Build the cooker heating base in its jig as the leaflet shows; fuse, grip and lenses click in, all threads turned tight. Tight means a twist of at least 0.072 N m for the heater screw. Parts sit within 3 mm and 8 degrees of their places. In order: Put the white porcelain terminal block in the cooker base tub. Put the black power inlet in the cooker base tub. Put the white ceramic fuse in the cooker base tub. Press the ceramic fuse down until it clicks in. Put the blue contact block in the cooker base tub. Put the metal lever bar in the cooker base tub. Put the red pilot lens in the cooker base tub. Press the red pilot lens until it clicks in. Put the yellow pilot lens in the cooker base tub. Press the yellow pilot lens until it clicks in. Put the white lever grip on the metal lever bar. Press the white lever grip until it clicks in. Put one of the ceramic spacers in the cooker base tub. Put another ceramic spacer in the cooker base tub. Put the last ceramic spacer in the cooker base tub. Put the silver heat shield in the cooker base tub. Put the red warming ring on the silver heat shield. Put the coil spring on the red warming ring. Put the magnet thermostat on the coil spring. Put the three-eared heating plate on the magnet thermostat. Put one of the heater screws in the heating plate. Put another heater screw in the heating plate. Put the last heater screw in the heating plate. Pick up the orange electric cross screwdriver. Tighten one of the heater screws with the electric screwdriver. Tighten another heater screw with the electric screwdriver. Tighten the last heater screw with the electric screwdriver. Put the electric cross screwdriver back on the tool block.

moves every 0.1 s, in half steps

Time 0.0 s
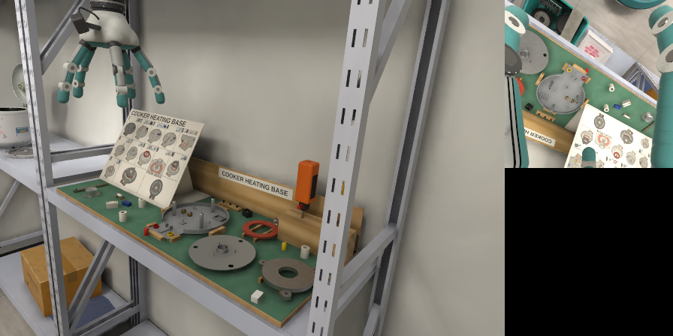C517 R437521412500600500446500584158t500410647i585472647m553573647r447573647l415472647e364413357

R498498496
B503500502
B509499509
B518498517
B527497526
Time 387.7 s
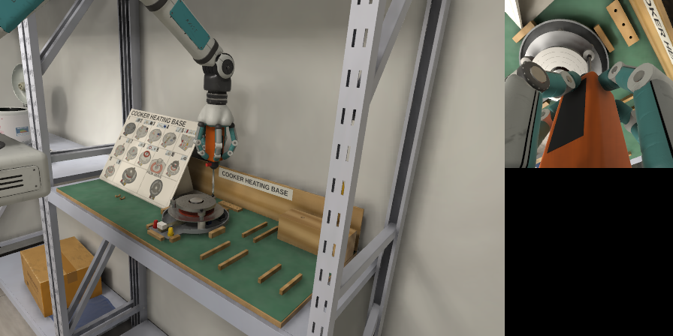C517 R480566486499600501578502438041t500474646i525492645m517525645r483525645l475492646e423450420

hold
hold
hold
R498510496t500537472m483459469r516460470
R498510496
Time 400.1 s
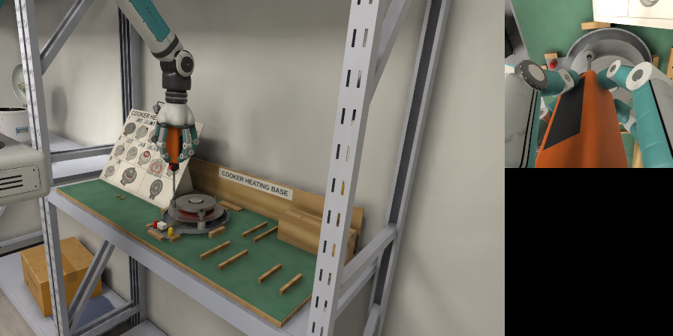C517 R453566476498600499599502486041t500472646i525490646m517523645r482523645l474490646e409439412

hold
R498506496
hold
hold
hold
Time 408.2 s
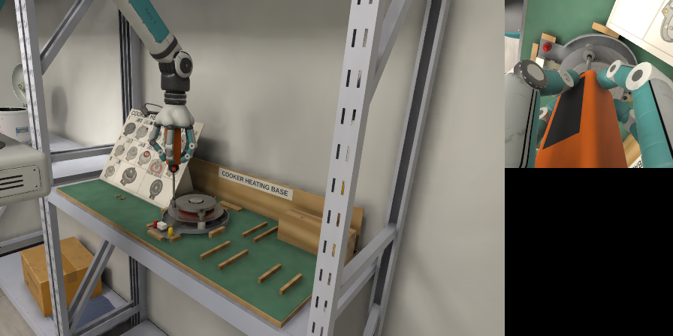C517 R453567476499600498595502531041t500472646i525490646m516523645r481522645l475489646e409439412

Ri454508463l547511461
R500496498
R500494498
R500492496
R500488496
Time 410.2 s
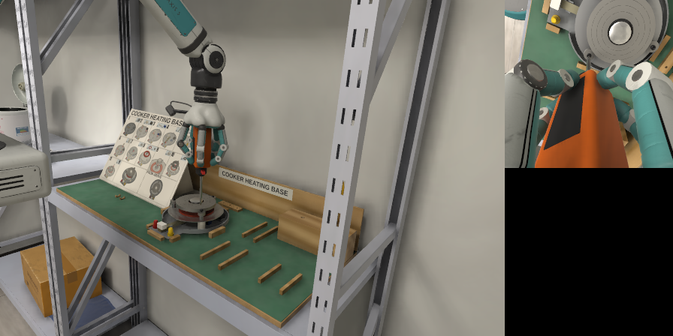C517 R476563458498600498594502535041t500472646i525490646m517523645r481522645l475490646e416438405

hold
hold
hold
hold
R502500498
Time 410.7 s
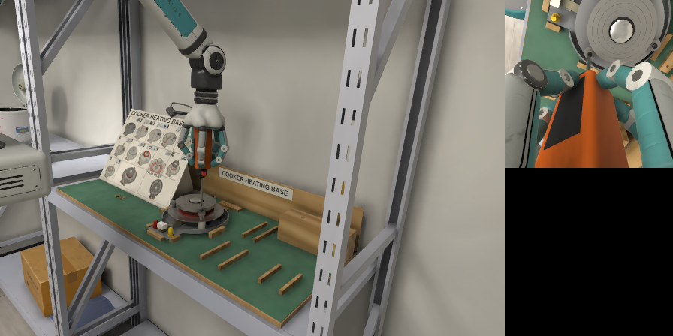C517 R476563458499600498594502534041t500472646i525490646m517523645r481522645l475490646e416439405

R504504496502500502500
R502506496
R500504496
R498502498
R498502498
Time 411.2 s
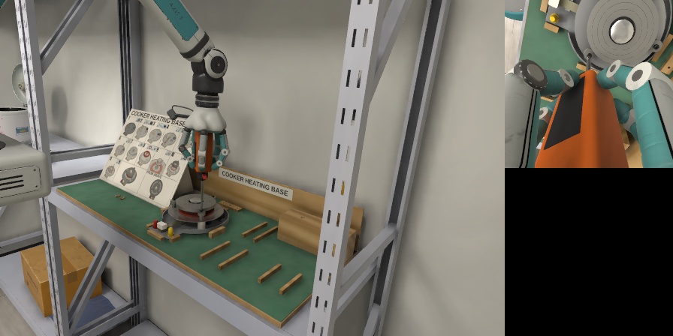C517 R476565457498600499594503534041t500472646i525490646m517523645r481522645l475490646e418439406

R500504498
R500504498i455507464l547510460
R500506496
R500508496m492464479l547510462
hold
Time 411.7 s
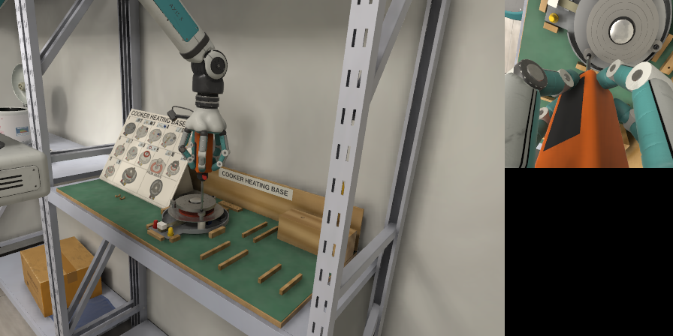C517 R477566458498600499594503534041t500472646i525490646m517523645r482522645l475490646e418440406

R498510498
hold
R498510496
hold
hold
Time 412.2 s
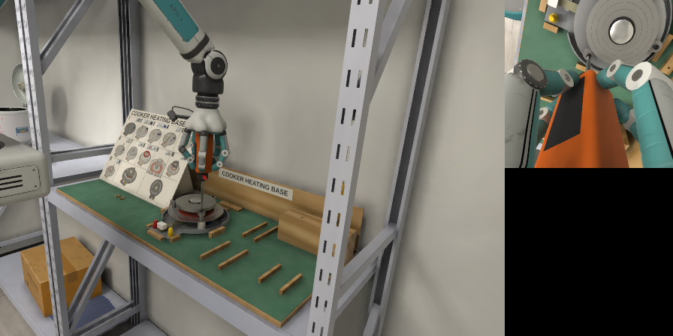C517 R477566458498600499594503535041t500472646i525490646m517523645r482523645l475490646e418440406

hold
R498508496
R498506496
hold
hold
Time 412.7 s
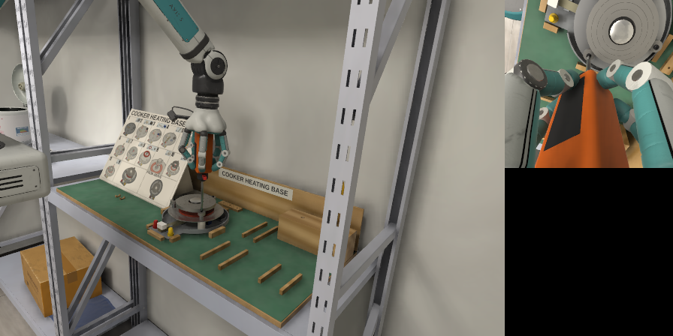C517 R477566458498600499594503534041t500472646i525490646m517523645r482523645l475490646e418440406

hold
hold
Rl547509461
R498506496
hold
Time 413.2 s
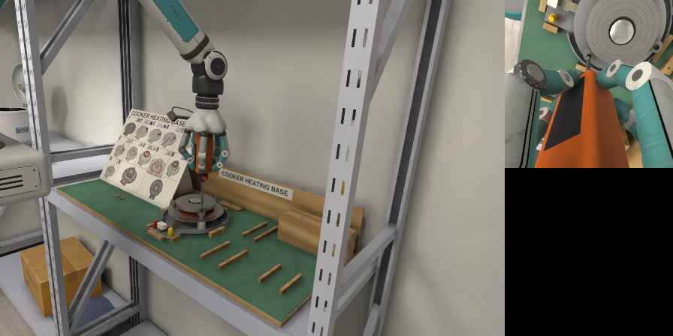C517 R477566458498600499594503534041t500472646i525490646m517523645r482523645l475490646e418440406

hold
hold
hold
hold
R498506496
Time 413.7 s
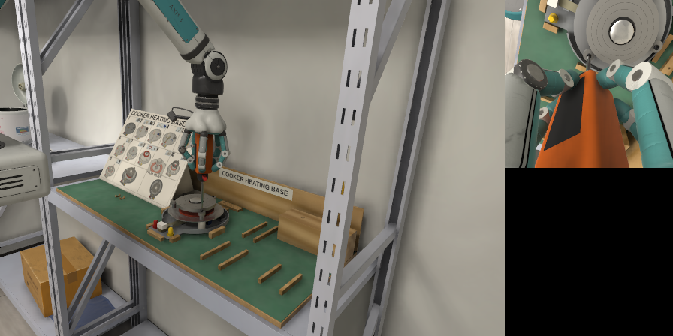C517 R477566458498600499594502534041t500472646i525490646m517523645r482523645l475490646e418440406

hold
hold
R498508496
hold
hold
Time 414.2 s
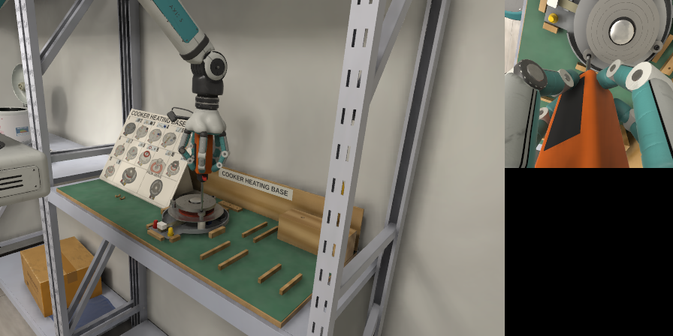C517 R477566458498600499594502534041t500472646i525490646m517523645r482523645l475490646e418440406

hold
hold
R498508496
hold
hold
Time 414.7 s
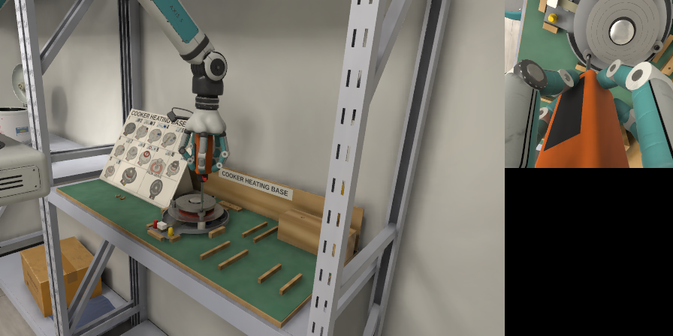C517 R477567458498600499594502534041t500472646i525490646m517523645r482523645l475490646e418440406

R500508496
hold
R498508496
hold
R498508496
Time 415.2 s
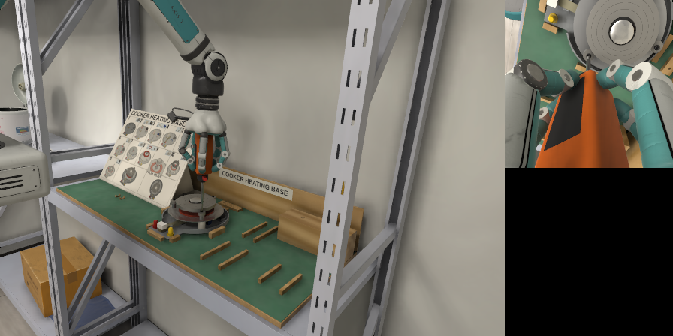C517 R477567458498600499594503534041t500472646i525490646m517523645r482523645l475490646e419440406

hold
hold
hold
hold
hold
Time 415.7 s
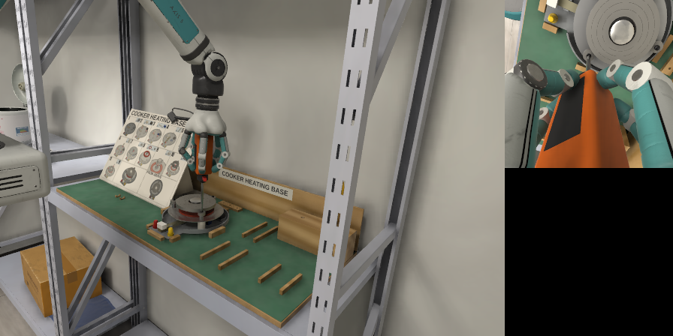C517 R477567458498600499594503534041t500472646i525490646m517523645r482523645l475490646e419440406

hold
hold
Rt499542467i455509464m491466479r511465478l547508461
Rt499542467l548507460
hold
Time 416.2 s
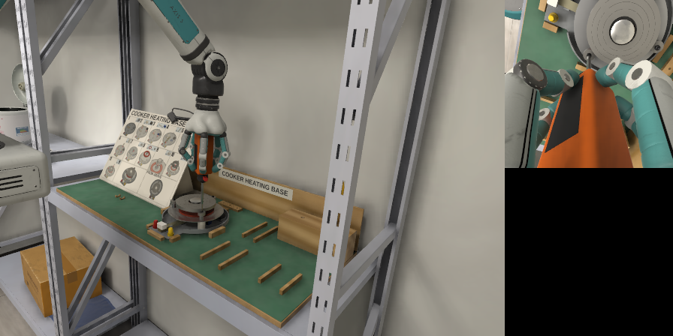C517 R477567457498600499594502535041t500472646i526488646m520521645r484524645l475492646e419440406

Ri455511464m488468479l547505461
Ri455513464m486469480r508463478l547503462
Rm483471480r506462477l547501461
Ri454516464m481472480r504461477l546499462
hold
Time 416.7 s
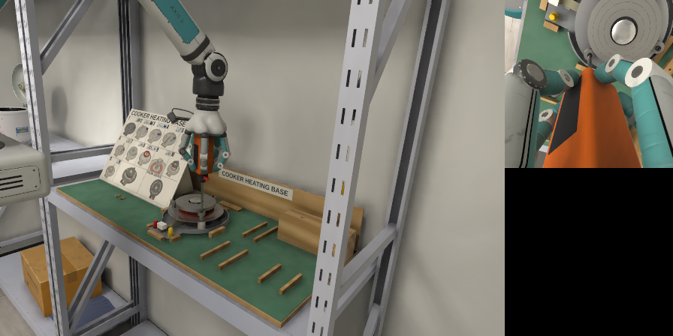C517 R477567457498600499593503536042t500472646i527485646m525519645r488525645l477494645e419440406

R496504500500496500500m479472480l545498464
R496500500500488500500i454517463m479472479r504460476
R496500498500482500500
R498498498500480500500
R498498496500480500500i453515460m481470478r508462476l545501465
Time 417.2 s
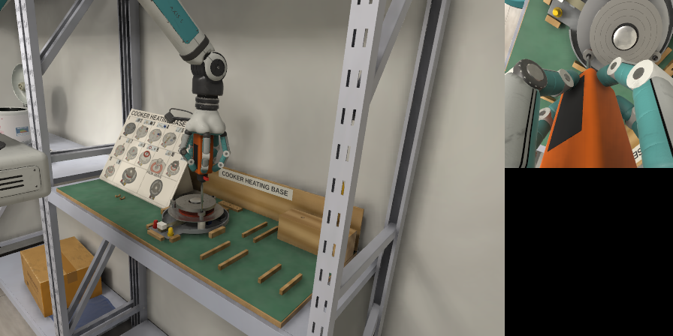C517 R477567458498600498586503550041t500472646i527489646m520522646r483523645l476491646e418440406

R498498496500482500500
R498498496500488500500i453513460m483468478l545504464
hold
hold
R500494498i454511461m487466478r513464476l546506463
R500492498
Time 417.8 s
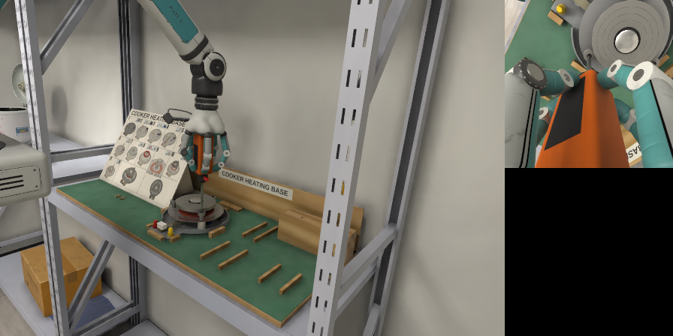C517 R476567458498600498582502557041t500472646i526490646m517523645r480522645l475490646e418440406

R500488498
R500484498
R500484498
R500488498
R500490498
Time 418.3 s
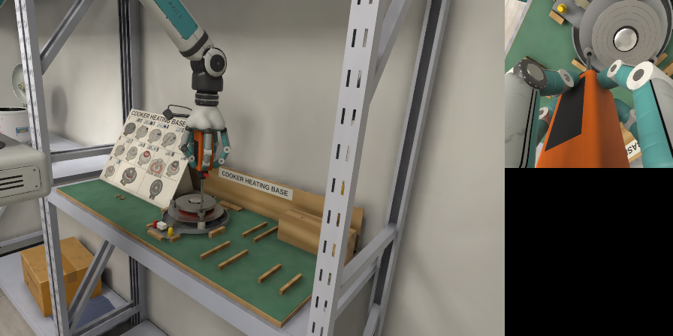C517 R477564458498600498583502556041t500472646i526490646m517523645r480522645l475490646e417439405

Ri453511461m488466478r514465477
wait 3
R498498498
hold
R498498498
hold
hold
Ri453510461r514466477l546507463
R502492496500502500500
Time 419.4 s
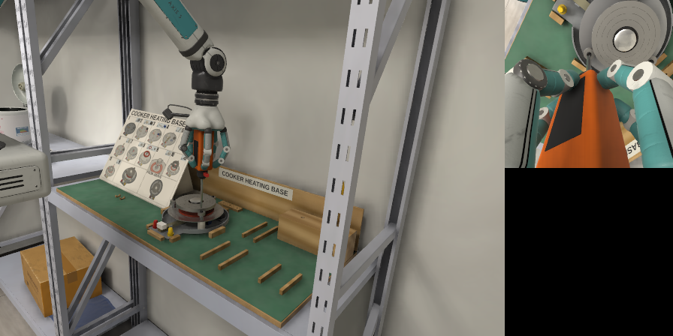C517 R476564458498600498583503556041t500472646i526490646m517523645r481523645l475490646e417439405

R514474497500516500500
R534456499500530500500
R568460499502546500500
R600476498500558500500
R616492497500562500500i453509461m489465478r515466477
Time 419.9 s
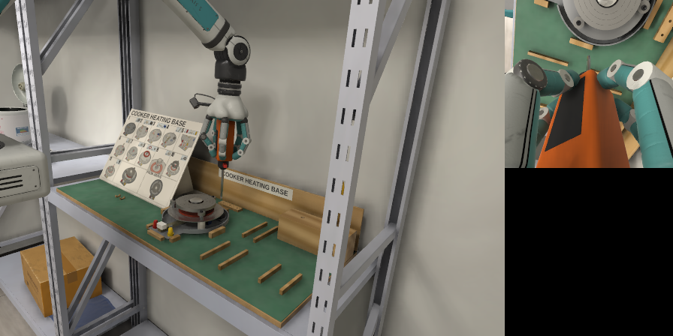C517 R493557458497600499598503521041t500472646i526490646m517523645r481523645l475490646e422442405

R616500495500560498500
R614504493500556498500
R613504491500554498500i454509463
R613508489500554498500
R611510487500552498500
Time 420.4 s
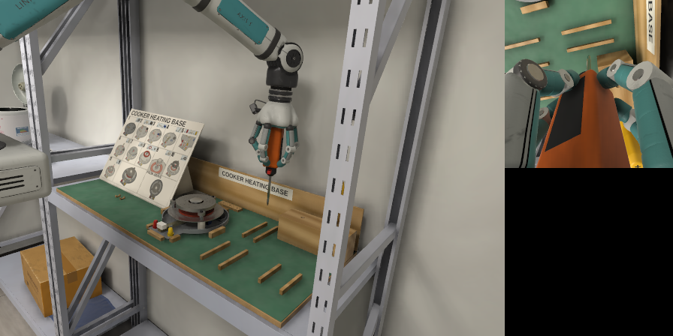C517 R525559456497600500595503469041t500472646i526490646m517523645r481523645l475490646e442457409

R603508485500548498500
R591506482502542498500
R571502479502534498500
R549500480500526498500
R525496487500514498500
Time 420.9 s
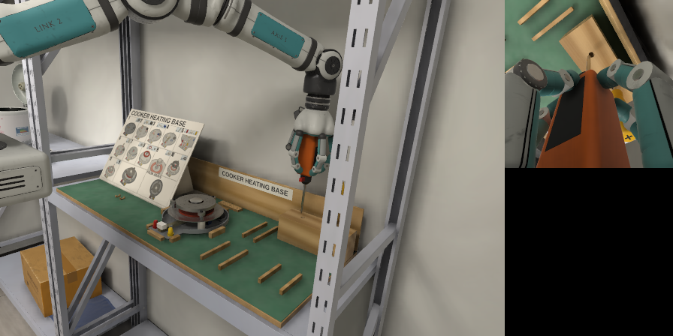C517 R545561451498600501580502440041t500472646i526490646m517523645r481523645l475490646e455474409

R506496496
hold
hold
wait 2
R496494502
hold
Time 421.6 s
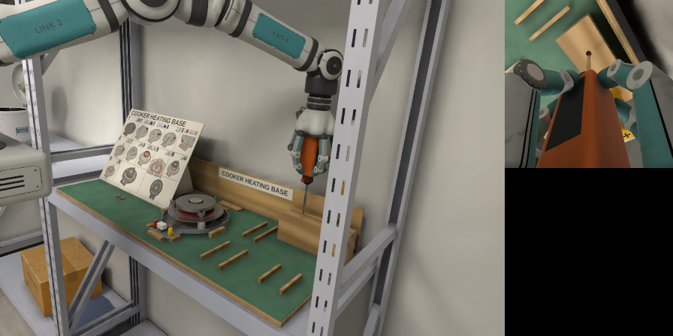C517 R545561451498600501579502439041t500472646i526490646m517523645r481523645l475490646e456475409

hold
hold
R496502498498502500500
R496510498498504498500
R496514498
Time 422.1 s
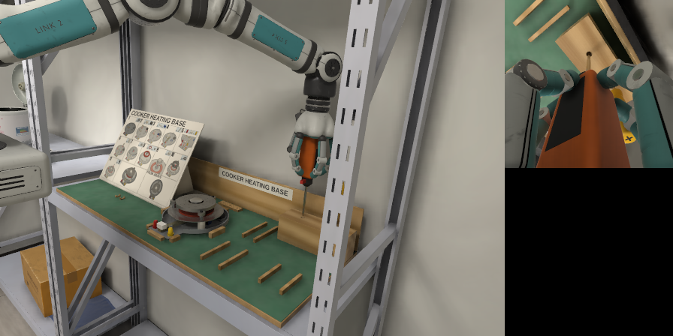C517 R545563451499600500578501438041t500472646i526490646m517523645r481523645l475490646e456475409

R496516498500502500500m490465478r515467477
R496522498
R498526500
R498536500i454508464l546507462
R498542498
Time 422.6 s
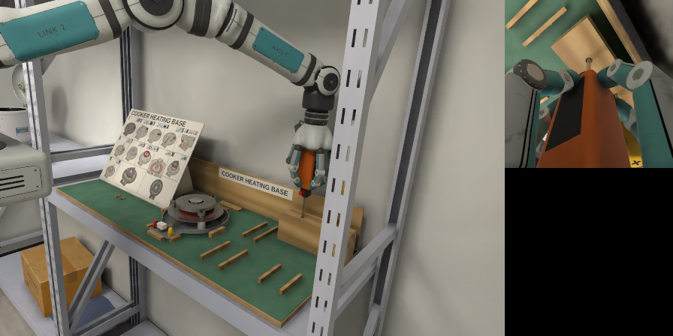C517 R545572451498600500578501437041t500472646i526489646m518522645r482523645l475490646e457478410

R496542498
R498534498
R496524498
R498512498
hold
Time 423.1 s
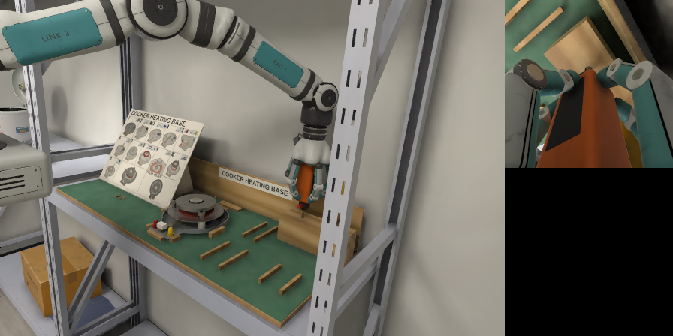C517 R545580451499600500578501437041t500472646i526489646m518522645r482523645l475490646e459481411

R496498500
hold
hold
R498496498t500534478i464510476m488473484r514476485l538509474
Rt500513494i485502494m497490496r504490496l515502494
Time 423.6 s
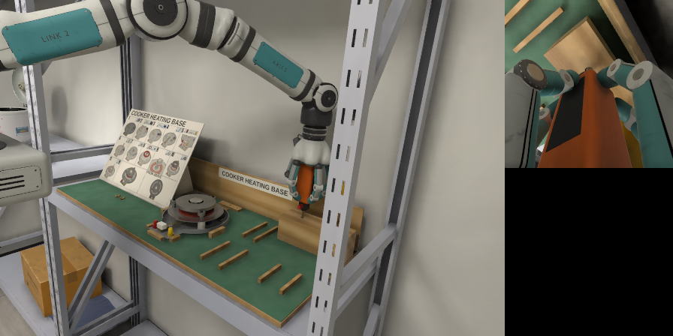C517 R545580451499600500578501437042t500472646i526490646m518523646r483524646l475491646e459481411

Rt500499500i499500500m500499500r499499500l500499500
Ri500499500m500500499r499499500
Rt500499500r499499500l500499500
Ri500500499m501500499r499500499l500499499
Rt500499499i501500499m502502500r498501499l499499499
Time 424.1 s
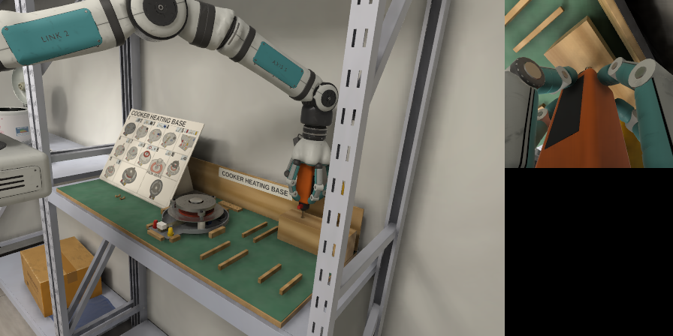C517 R545580451499600500578501437047t500469647i529488646m519524645r481525646l472490647e459481411

Rt500494499i507498499m504506500r495506499l492497499
Rt500492500i509499500m504507501r495507501l489497500
Rt500494500i507499500m502505501r497505501l492498500
Ri503500501r500502501l497500501
Rl500501500
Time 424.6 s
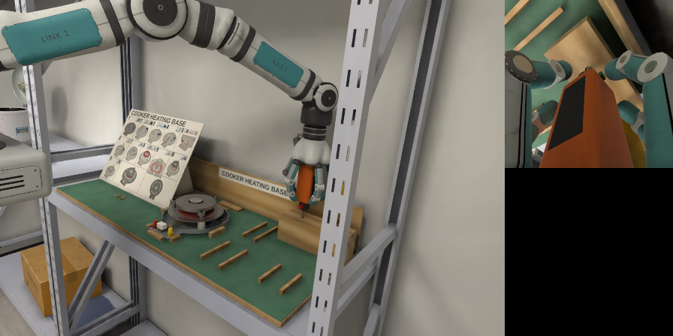C517 R545580451499600500578501437062t500461646i537487646m523531646r477531646l463487647e459481411

Ri500501500
R498490500t500500501i500501500
R498480500
R498458498
R496436498
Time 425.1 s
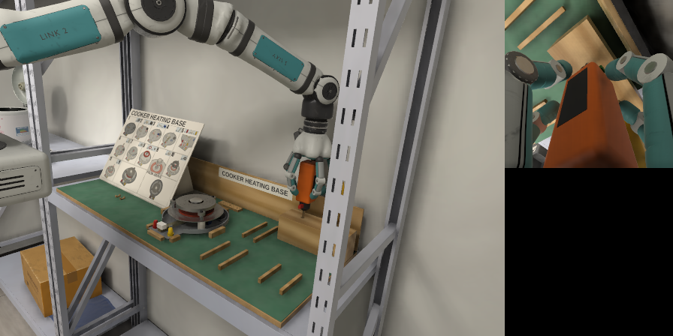C517 R545574451499600500578501437061t500461647i537488647m523531647r477531646l464488646e458480410

R496416498
R498406500
R498404500
R498412498
R498432498
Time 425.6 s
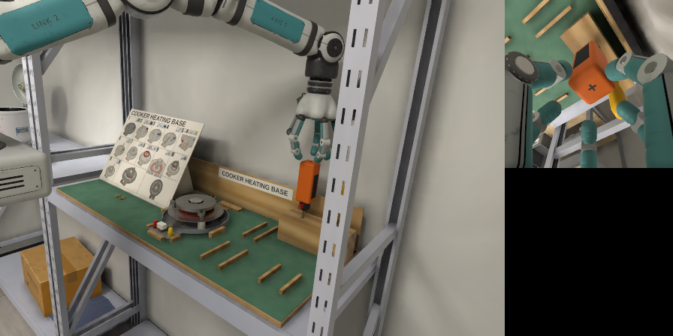C517 R545550451499600500578501437061t500461647i537488647m523531647r477531646l464488646e454472409

R498454498
R498476500
hold
hold
hold
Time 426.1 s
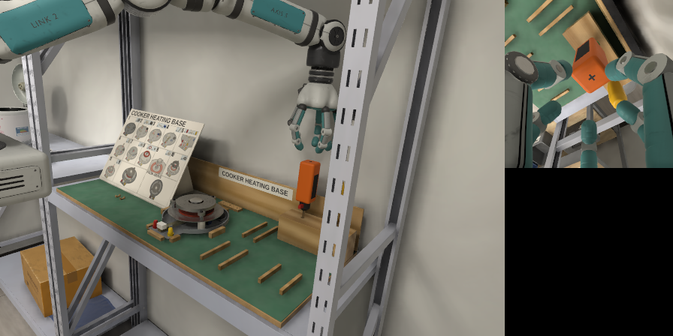C517 R545546451498600500578501437061t500461647i537488647m523531647r477531646l464488646e454471408

hold
hold
hold
hold
hold
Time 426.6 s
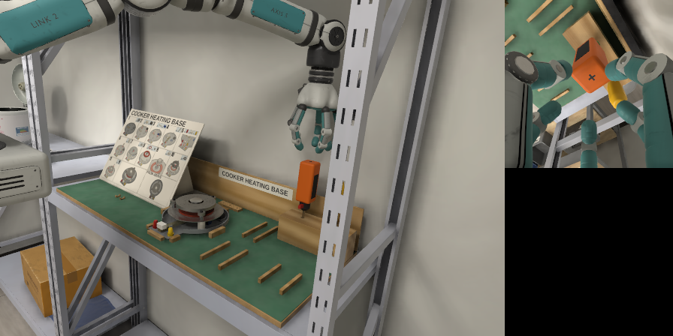C517 R545546451499600500578501437061t500461647i537488647m523531647r477531646l464488646e454471408

done
